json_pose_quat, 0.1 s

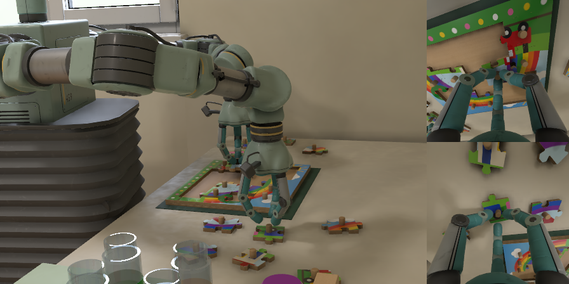R 553 -229 41, 0 0 -100, -65 76 0, 22, tips 0 -19 147, 16 9 147, -17 10 147. L 463 123 54, 0 0 -100, -5 100 0, 7, tips 0 12 146, 11 -6 146, -9 -5 147. Base. Camera 601 -1228 439, -14 96 -24, 99 13 -5
{"right": {"position": [0.553, -0.229, 0.041], "rotation": [0.000, 0.344, -0.939, 0.001], "gripper": 0.022, "thumb": [0.000, -0.019, 0.147], "index": [0.016, 0.009, 0.147], "middle": [-0.017, 0.010, 0.147]}, "left": {"position": [0.463, 0.123, 0.054], "rotation": [0.001, -0.024, 1.000, -0.002], "gripper": 0.007, "thumb": [0.000, 0.012, 0.146], "index": [0.011, -0.006, 0.146], "middle": [-0.009, -0.005, 0.147]}, "base": [0.000, 0.000, 0.000]}

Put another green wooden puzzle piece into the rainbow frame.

{"right": {"position": [0.553, -0.227, 0.042], "index": [0.017, 0.010, 0.147], "middle": [-0.017, 0.009, 0.147]}, "left": {"position": [0.464, 0.125, 0.054], "gripper": 0.000, "thumb": [0.000, 0.005, 0.143], "index": [0.000, 0.000, 0.141], "middle": [0.002, 0.001, 0.140]}}
